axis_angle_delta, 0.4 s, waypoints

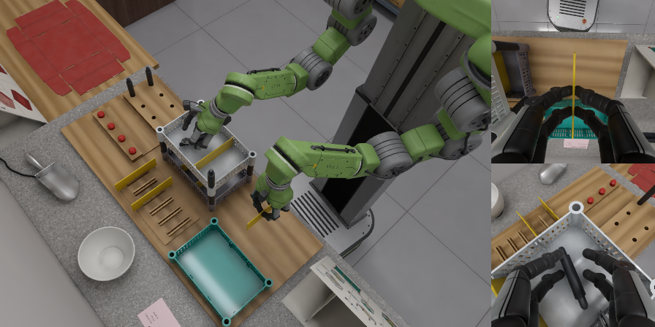R 527 -242 159, 43 -28 -86, -55 -84 0, 28, tips 18 -22 147, 18 22 147, -18 23 146, -18 -22 146. L 481 68 177, 7 1 -100, -12 99 0, 0, tips 18 7 145, 18 -6 145, -18 -5 145, -18 7 145. Base. Camera 822 337 1184, -32 -36 -88, -82 57 6

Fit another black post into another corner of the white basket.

right position: -1.4 1.0 -0.2; rotation: -0.14 -0.34 0.93 23.4; gripper: 2.8; thumb: 0.0 0.0 0.0; index: 0.0 0.0 0.0; middle: 0.0 0.0 -0.1; ring: 0.0 0.0 0.0
left position: 0.0 0.0 0.0; thumb: 0.0 -2.5 -1.6; index: 0.0 3.9 -3.1; middle: 0.0 3.8 -3.1; ring: 0.0 -3.7 -2.5
